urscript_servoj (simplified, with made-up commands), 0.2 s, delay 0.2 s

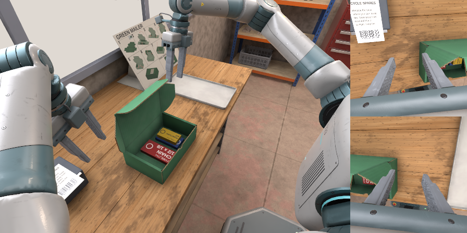R joints 115 34 -96 85 -62 90 -120, 642 -156 193, -1 21 -98, -14 -97 -21, 60. L joints 115 42 -97 80 117 -95 46, 655 261 194, -2 -22 -98, 9 -97 21, 60. Torso joints 558. Base. Camera 294 458 606, 37 -65 -66, -87 -49 0
right: servoj([2.0147, 0.5907, -1.6814, 1.4832, -1.0819, 1.5722, -2.0858])
right: rq_move(136)
left: servoj([2.0102, 0.7247, -1.6922, 1.3984, 2.0427, -1.6627, 0.8017])
left: rq_move(136)
set_torso([0.558])
set_base([0.000, 0.000, 0.0000])

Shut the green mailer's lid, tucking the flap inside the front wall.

right: servoj([2.0243, 0.4512, -1.7082, 1.3515, -1.0340, 1.5074, -1.7973])
left: servoj([2.0108, 0.5958, -1.6986, 1.3120, 2.0900, -1.6086, 1.1333])
